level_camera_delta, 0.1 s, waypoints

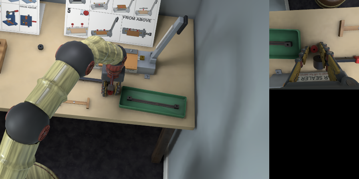R 78 1641 925, -1 100 0, -100 -1 6, 38. Camera 1665, 10 86 49, 99 -11 0

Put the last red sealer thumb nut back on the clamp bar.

R500500500500500500480
